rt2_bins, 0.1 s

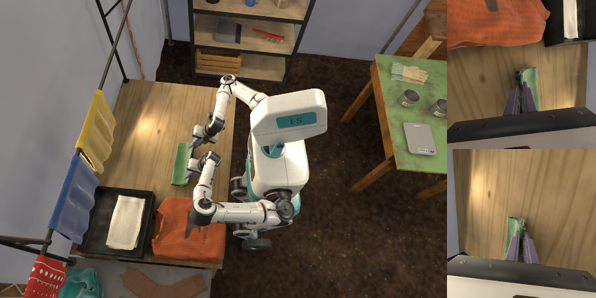R 404 -204 876, 45 -4 -89, -88 11 -46, 11. L 425 -26 875, 45 -5 -89, 89 -11 45, 8. Base. Camera 346 544 2304, -6 -45 -89, -100 3 6

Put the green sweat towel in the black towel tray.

0 131 127 136 129 126 129 239 131 128 136 128 127 128 242 128 128 128
